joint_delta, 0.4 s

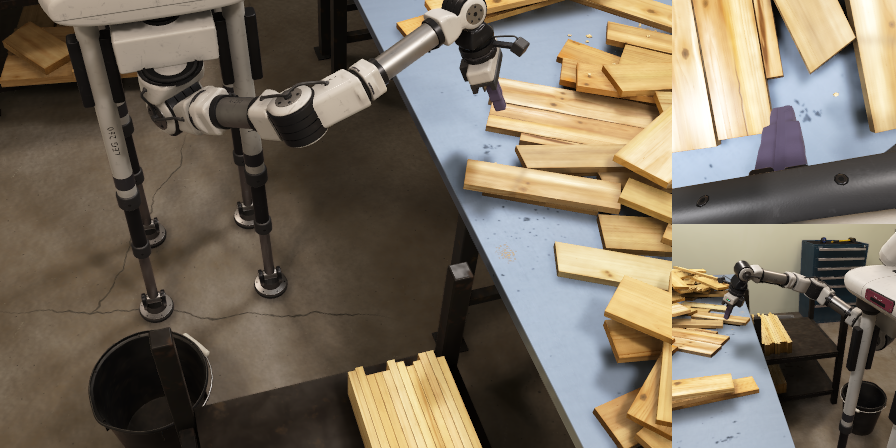R joints -32 112 -79 73 -90 89 45, 463 621 880, 21 36 -91, 88 -47 1, 0. Torso joints 351. Camera 1623 -8 1973, -64 16 -75, 25 97 -1

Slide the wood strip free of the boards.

R464480469454467466509500
